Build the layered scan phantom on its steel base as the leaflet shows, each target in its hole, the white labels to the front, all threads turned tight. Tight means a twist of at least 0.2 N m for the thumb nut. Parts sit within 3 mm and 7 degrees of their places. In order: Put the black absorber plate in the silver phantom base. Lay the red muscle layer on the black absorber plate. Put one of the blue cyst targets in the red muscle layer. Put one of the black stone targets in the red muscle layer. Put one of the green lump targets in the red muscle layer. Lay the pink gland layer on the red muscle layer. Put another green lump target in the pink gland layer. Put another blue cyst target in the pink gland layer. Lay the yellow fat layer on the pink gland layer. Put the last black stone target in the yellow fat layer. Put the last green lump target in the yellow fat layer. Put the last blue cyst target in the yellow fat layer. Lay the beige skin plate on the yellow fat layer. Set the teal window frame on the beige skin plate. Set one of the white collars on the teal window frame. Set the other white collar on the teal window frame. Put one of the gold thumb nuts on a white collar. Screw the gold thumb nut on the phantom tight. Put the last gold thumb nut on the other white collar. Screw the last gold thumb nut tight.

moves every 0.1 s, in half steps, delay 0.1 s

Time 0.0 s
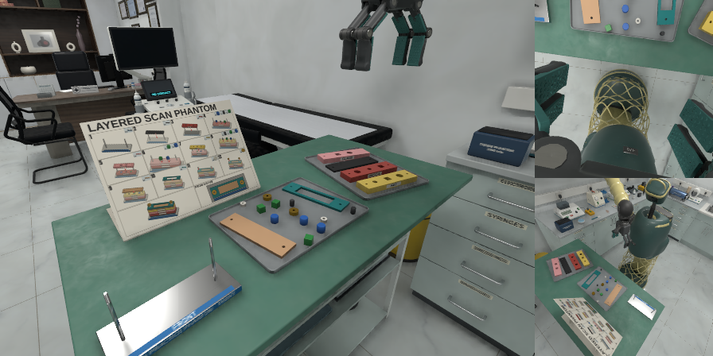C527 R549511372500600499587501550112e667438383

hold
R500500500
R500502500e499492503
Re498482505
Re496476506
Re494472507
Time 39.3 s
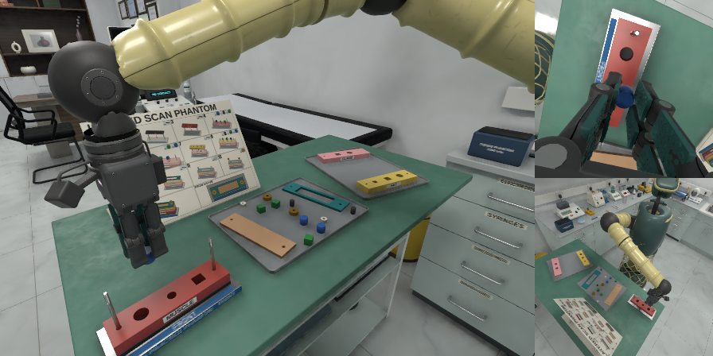C527 R452568330501600500432501573018e551477392

R483556481e476532484
R496566500e485530500
R501564502e486530504
R502554499
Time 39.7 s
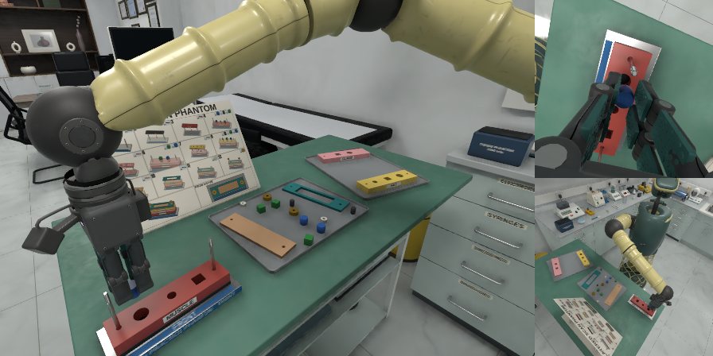C527 R449580326500600500432500573018e545483386

R500540500
R501522502
hold
hold
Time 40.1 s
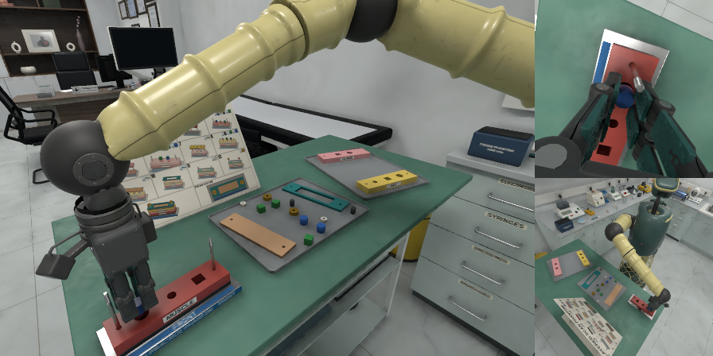C527 R449588325500600500432500573018e543487386

hold
hold
R500504500
R500508500
R500508500
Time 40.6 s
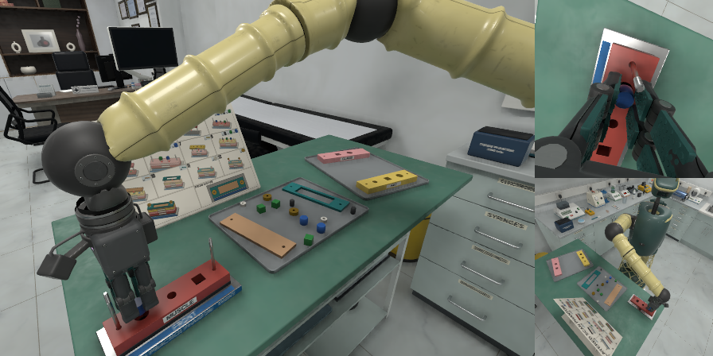C527 R449588326500600500432500573018e543487386

R500506500
R500506500
R499508498
R499510498
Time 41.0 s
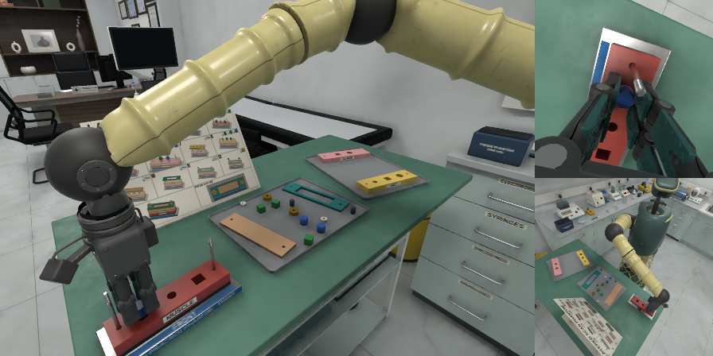C527 R449590326500600500432500573018e542488386

R502510499
R502510499
R500508500
R500506500
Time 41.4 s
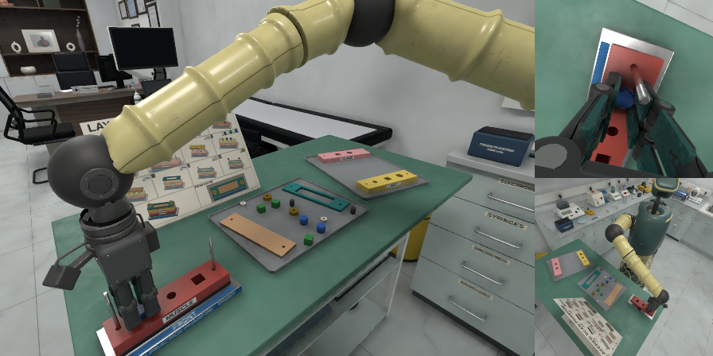C527 R449592325500600500432500573018e542489385

R500502500
hold
hold
R500500500500502500511
hold
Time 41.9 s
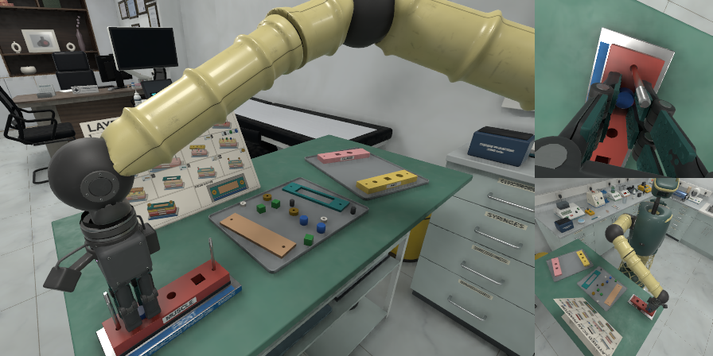C527 R449593325500600500432500573018e542489385

R500498500500500500500
hold
R500486500e502500506
R500464500
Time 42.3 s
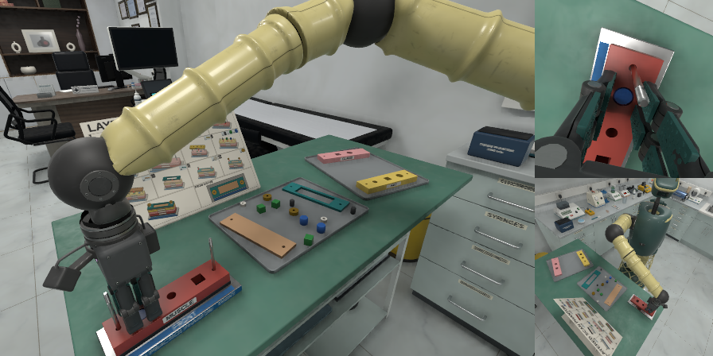C527 R449592325500600500432500574029e542489385

R502434499
R502402499e522454500
R524406516e535450520
R558436545e555448553
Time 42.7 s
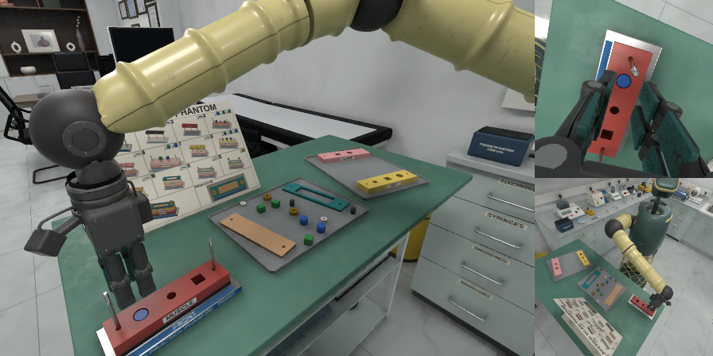C527 R449576326500600500432500574029e545483386

R587470567500500500497e571454576
R601490579e580462586
R605500579e582470585
R604500577e585476583
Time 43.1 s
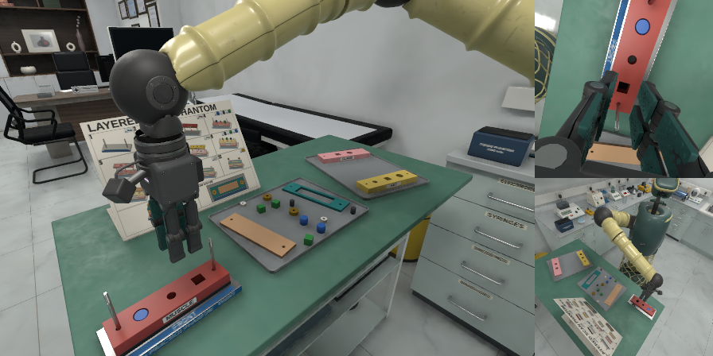C527 R468570340499600500432499574026e559473400

R604506577e587482578
R605510579e590486575
R605516579e591492572
R603524578e590500568
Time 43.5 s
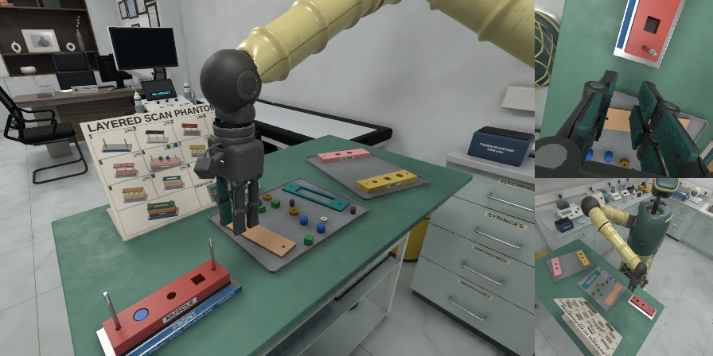C527 R490571356499600500432499574026e579468417

R602532576e588508565
R602536576e592512563
R602536576e595514560
R601534575e597518555
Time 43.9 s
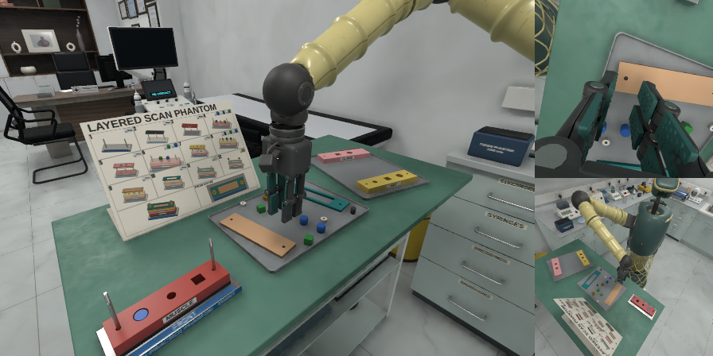C527 R512578372499600500432499574026e599469432

R601534575501500497500e603522554
R602536576e608528550
R600536577e611532546
R598534573e616536542
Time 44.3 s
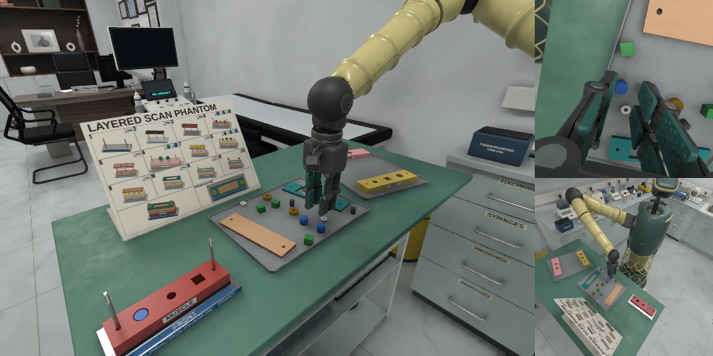C527 R534586389499600500432499574026e622473444

R592530568e610538534
R581528559e600538527
R566522548e582534520
R551518537e564526512
